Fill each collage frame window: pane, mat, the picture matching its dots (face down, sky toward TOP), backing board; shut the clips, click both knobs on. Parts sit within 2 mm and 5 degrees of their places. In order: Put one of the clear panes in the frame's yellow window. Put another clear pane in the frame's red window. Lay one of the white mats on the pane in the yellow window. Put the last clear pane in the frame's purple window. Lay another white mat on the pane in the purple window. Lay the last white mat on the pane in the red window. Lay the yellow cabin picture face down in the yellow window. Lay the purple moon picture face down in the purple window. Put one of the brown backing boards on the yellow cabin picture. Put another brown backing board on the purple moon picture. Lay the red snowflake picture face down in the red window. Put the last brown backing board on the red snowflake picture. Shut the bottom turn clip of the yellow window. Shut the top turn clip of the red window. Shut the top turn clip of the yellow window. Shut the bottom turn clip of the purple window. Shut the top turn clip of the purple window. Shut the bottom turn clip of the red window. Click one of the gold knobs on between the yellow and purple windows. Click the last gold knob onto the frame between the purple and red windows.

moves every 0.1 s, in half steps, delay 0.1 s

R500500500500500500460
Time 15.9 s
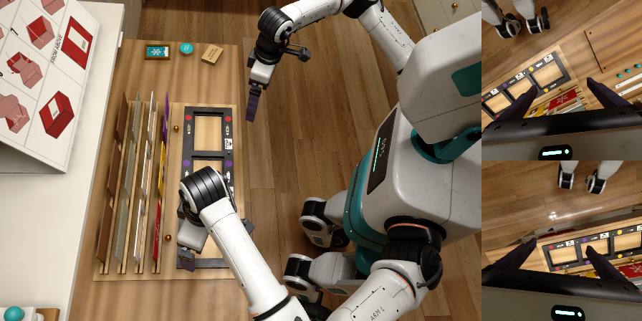C561 R530701409500600500465500406128e589644454 L494698308500600500465500406128e537643248

R504496499494506500460
R511490498486518496460
R519484497475532493500
R523476493465542491460
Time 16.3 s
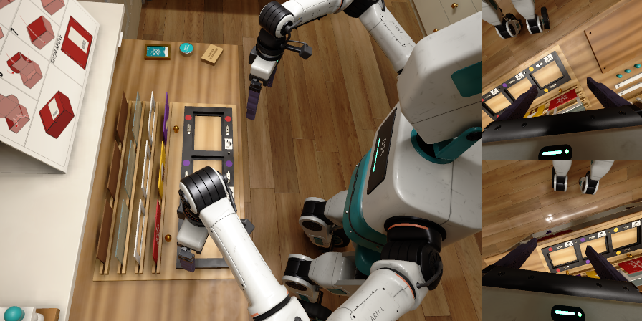C561 R531699409501600493456494410115e590644456 L494698308500600500465500406128e537643248

R526472493459546490460
R527470495458548489460
R524468494458550489461
R524468494458550489500
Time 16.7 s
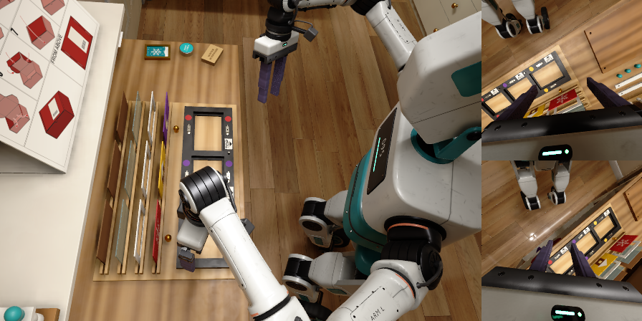C561 R537693408500593463427475436036e600649465 L494698308500600500465500406128e537643248

R524468494458550489500e573520540
R523466496458550489500
R520466498458550489500
R520466498458550489500
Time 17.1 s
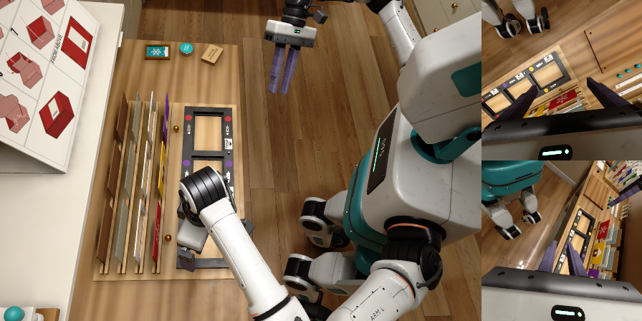C561 R542686407487577438408467478027e615654473 L494698308500600500465500406128e537643248

R518466500458548489500
R517466501459546490500
R514472501466540492500
R511478501475530493500
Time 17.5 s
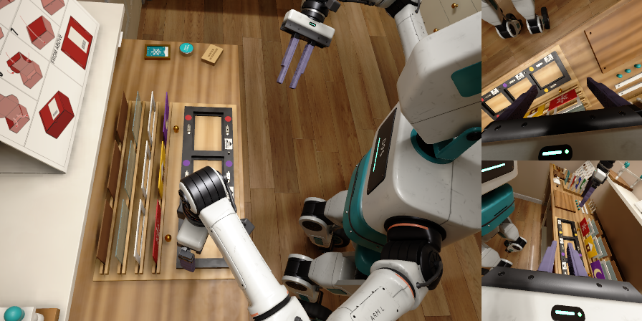C561 R546679407467558425406474522027e634661478 L494698308500600500465500406128e537643248

R506486500486516496500
R501496501494506500500
hold
hold
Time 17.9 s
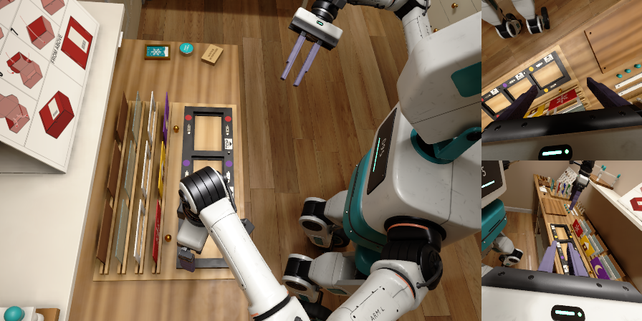C561 R547676407460552425409479535027e643663479 L494698308500600500465500406128e537643248

hold
B500500496
B500500486
B500500471
L500500503 B500500457
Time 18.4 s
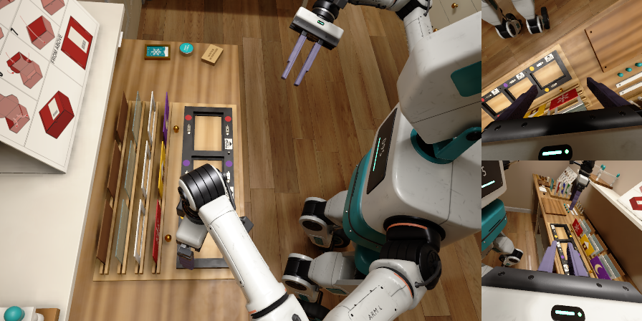C561 R548676408459552425409479536027e645663478 L493698310500600500463500407128e535643249

R503500503 B500500446
L500500503 B500500438
B500500431
B500500428
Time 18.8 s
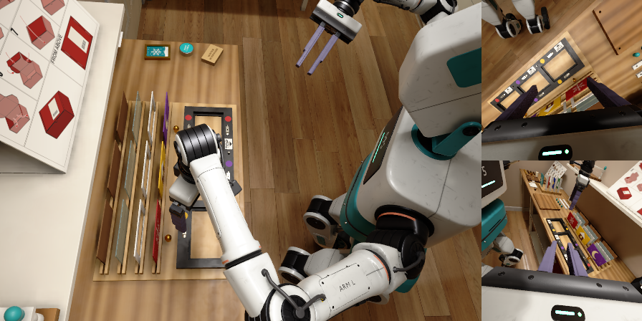C561 R560676420447552433416479550027e667663474 L490698332500600500449500414128e522643265

B500500428
B500500431
B500500436
B500500444
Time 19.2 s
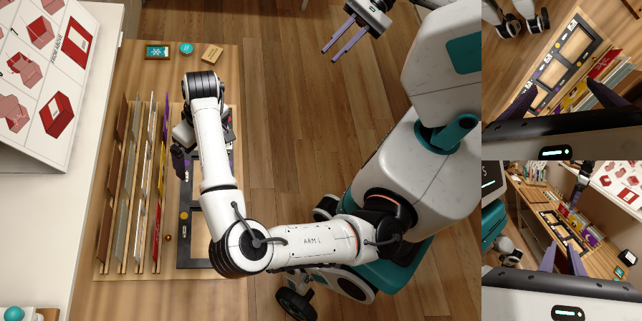C561 R579676434434552446429479567027e695663463 L492698363500600500432500427128e508643291

B500500456
B500500469
L499500499 B500500483
R497500500 B503500494
